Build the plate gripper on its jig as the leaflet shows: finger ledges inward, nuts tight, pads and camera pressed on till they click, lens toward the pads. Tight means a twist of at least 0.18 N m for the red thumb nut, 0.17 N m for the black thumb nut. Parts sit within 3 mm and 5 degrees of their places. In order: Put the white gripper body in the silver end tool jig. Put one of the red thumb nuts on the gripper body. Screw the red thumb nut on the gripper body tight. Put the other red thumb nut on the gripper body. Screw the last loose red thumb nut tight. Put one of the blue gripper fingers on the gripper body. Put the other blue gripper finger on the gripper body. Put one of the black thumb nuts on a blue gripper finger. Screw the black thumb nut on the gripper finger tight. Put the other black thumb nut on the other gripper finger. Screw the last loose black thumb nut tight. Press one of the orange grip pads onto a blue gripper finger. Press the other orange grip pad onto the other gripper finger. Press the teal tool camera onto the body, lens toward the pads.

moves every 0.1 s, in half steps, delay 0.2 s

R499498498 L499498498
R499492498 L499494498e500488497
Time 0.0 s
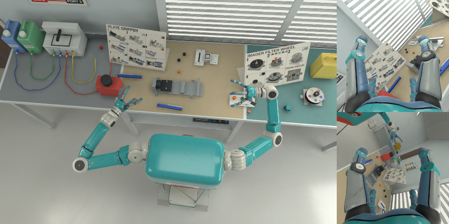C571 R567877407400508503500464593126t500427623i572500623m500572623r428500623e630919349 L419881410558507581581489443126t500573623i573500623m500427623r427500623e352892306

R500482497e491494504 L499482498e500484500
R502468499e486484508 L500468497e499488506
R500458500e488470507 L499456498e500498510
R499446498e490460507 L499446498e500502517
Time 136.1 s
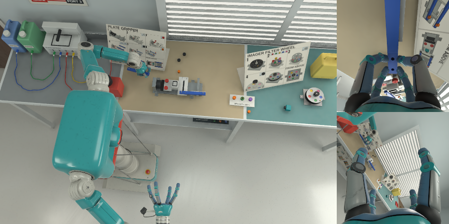C571 R474822272500508600593463503126t500427623i572500623m500572623r428500623e423870217 L436929468531595503474506596025t500519622i520500622m500480622r481500622e351860474

L599430475545568461500e541486521
L595432476552570466500e555478526
L594440479561574474500i469499479r533499478e572466533
L591456481565574486500e592450536
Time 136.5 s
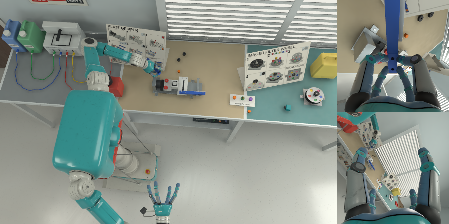C571 R474822272500508600593463503126t500427623i572500623m500572623r428500623e423870217 L458914463560580506522477595025t500519622i520500622m500480622r481500622e360856479

L585480486565574503500e617424535
L577500492566574518500
L560514503559570528500e619430508
L546522508548564534500e590472497
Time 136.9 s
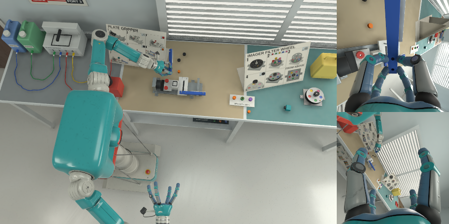C571 R474822272500508600593463503126t500427623i572500623m500572623r428500623e423870217 L478907459566575505564440549025t500518622i520500622m500480622r481500622e384842486

L538528507541564537500e580504490
L535532506536568541500i469499480m500534476r532499478e576526485
L534536505531570544500i469499480r532499478
L532540503525576549500i469499480r532499478
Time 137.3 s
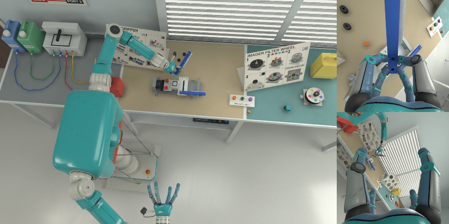C571 R474822272500508600593463503126t500427623i572500623m500572623r428500623e423870217 L488913461548588504588453490025t500518622i520500622m500480622r481500622e403840485

L531542504517576550500i469499480r532499478
L528548504511568544500i469499480r533499478
L525550504504554535500i469499480r533499478
L520544503501534522500i469499480r533499478
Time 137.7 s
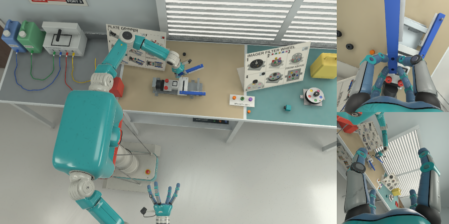C571 R474822272500508600593464503126t500427623i572500623m500572623r428500623e423870217 L494924462515599501578489438025t500519622i520500622m500481622r481500622e421851477

L514534502502516509500i469498480r533499478
L506518501501506502500i469498480r533498478
L500504500i469498480r533498478
Li469498480r533498478
